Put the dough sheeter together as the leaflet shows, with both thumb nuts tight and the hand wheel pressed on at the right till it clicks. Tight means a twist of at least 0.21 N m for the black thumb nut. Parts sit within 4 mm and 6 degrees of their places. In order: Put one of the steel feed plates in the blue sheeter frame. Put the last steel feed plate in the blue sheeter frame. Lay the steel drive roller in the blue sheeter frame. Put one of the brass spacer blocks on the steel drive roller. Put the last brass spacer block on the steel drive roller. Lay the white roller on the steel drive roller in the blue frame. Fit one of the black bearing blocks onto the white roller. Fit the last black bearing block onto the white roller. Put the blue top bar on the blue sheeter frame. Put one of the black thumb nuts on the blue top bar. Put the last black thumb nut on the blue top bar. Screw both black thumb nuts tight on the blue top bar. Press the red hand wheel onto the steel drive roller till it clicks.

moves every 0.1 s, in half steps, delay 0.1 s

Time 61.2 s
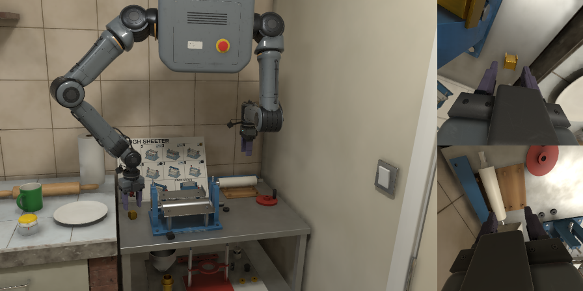C517 R539643694500600500526500403056e550580605 L416683614500600500419500441048e373558579

L500528500
L500522500
L500516500
hold
L499502501501500501500
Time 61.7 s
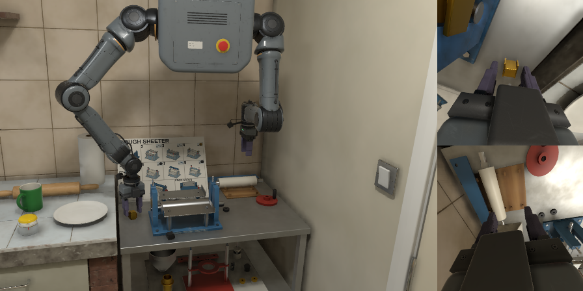C517 R539643694500600500526500403056e550580605 L417689614500600500419500441048e375561580

L499500501
hold
R500500500500500500505 L500500500500500500460
L500500500500500500460
L500500500500500500460
hold
L500500500500500500464
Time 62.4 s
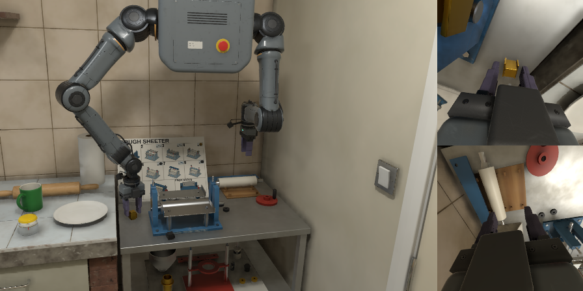C517 R539643694500600500526500403061e550580605 L416689614500600500419500441028e375561580

hold
R500500500500498500500 L500496500
R499500501500484500500 L500476500
R496500504500468500500 L500452500
R495500506500454500500 L500432500500502500500
